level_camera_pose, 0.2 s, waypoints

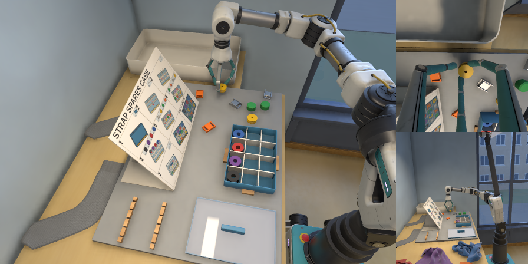R 71 763 851, 0 100 0, 76 0 -65, 35, tips 0 -21 198, 23 10 199, -23 10 199. Base. Camera 816, -3 79 61, 100 3 0
R518691463500600500576500435035t500500500i500500500m500500500 B500500500

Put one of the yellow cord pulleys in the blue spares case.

R519682457500600500576500435019i492499498m508499498
